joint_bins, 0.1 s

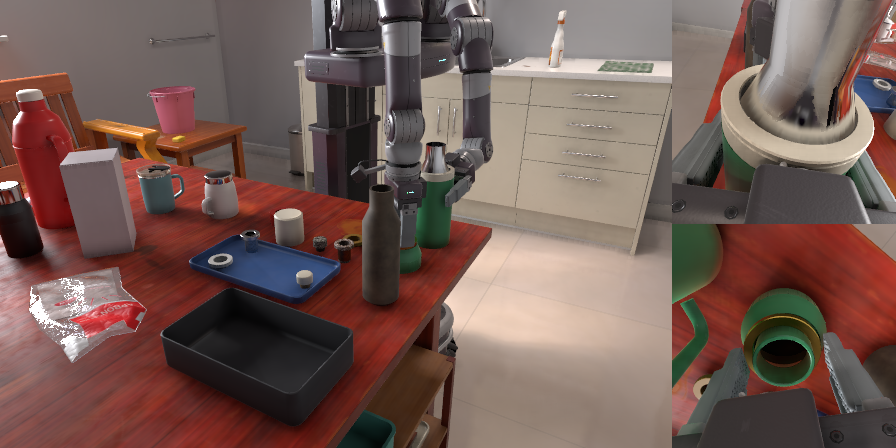R joints 36 59 28 83 0 11 -90, 366 -414 813, -1 0 -100, 81 -59 -1, 69. L joints -43 85 26 54 -49 -68 11, 360 -299 862, 3 -98 -22, -100 -3 0, 87. Torso joints 819. Base. Camera 894 -1172 1252, -62 66 -41, 74 67 -3

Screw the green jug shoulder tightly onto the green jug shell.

128 128 128 128 128 128 128 111 128 128 128 128 128 128 128 198 128 128 128 128
